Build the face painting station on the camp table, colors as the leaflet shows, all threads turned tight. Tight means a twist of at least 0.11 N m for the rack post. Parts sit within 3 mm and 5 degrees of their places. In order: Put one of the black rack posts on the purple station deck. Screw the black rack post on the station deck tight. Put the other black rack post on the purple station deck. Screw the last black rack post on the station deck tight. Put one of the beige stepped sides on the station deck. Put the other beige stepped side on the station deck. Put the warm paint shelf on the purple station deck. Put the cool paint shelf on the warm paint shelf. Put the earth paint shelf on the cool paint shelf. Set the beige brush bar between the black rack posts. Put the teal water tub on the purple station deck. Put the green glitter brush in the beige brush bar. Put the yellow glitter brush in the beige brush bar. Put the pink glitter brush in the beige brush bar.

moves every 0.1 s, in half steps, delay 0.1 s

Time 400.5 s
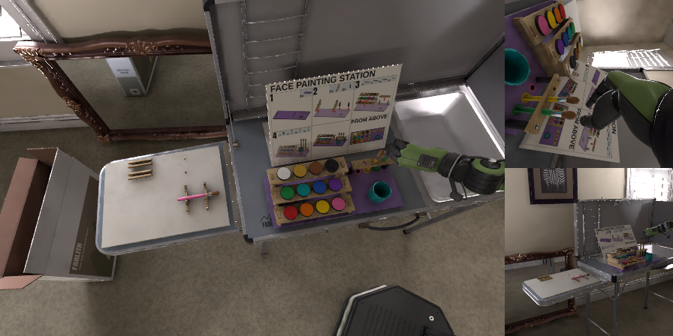C566 R604679349490562578401484500011t515529625i515565626m507543574r490540566e705640305

R505500527483530519500
R504500526483528519500
R504500526483528522500
R504500526483528522500
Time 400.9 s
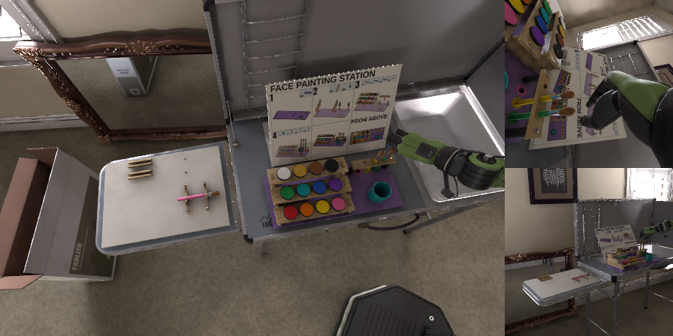C566 R606680355496571571407471524011t515529625i515565626m507543574r490540566e703645304

R503500524483528522500
R504500523483528522500
R503498521484528524500
R503500521484528524500
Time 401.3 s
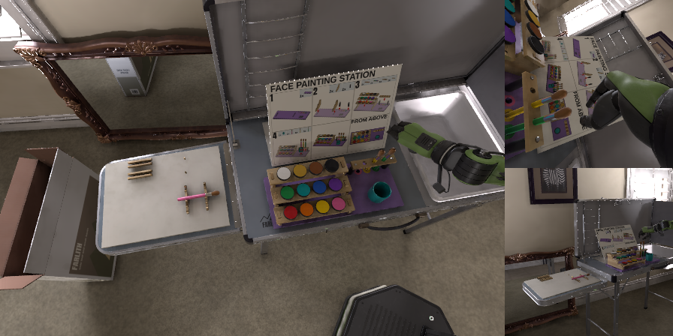C566 R607680359497578562420461545011t515529625i515565626m507543574r490540566e701648303

R502500520486528523500
R502502520486528523500
R501500518486528523500
R501500518484528524500
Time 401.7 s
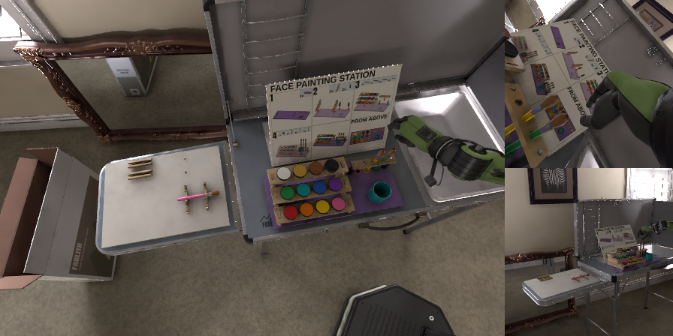C566 R607681363495585553438456565011t515529625i515565626m507543574r490540566e697652302

R503502517484528524500
R502502515487528524500
R501502513487528524500
R501500513487528524500
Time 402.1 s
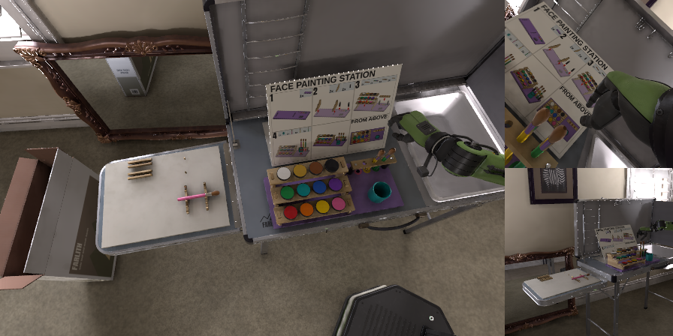C566 R607682366490589545460455580011t515529625i515565626m507543574r490540566e693655302

R501502513487528524500
R500502512487528524500
R500504512487528524500
R499504510487530524500
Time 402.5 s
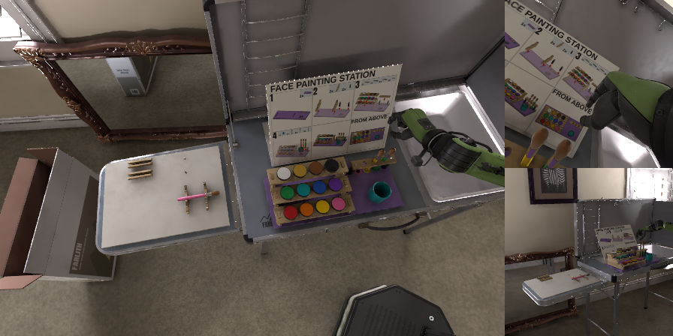C566 R607682368482591538485459590011t515529625i515565626m507543574r490540566e689658301

R499504510487530524500
R496502509487528524500
R498504508488528523500
R497504507488528523500
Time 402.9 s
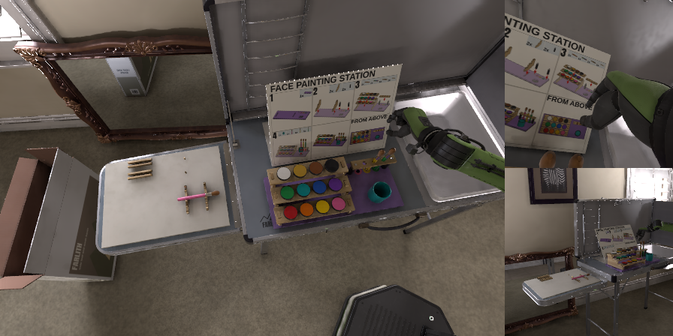C566 R606684370474590534511468594011t515529625i515565626m507543574r490540566e684660300

R497504507488530523500
R496502505488530523500
R495502503489526521500
R497502502493518516500
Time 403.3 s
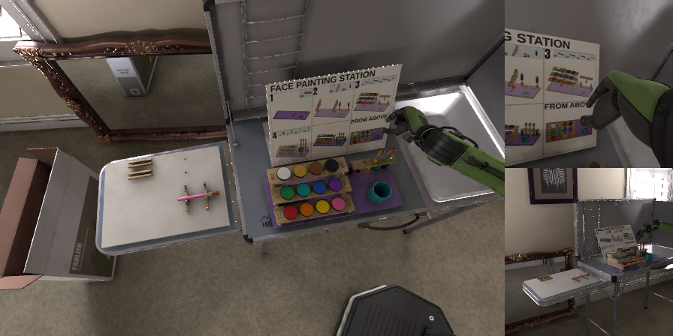C566 R605684372465588532535480592010t515529625i515565626m507543574r490540566e679662300

R498502501496510509500
hold
hold
hold
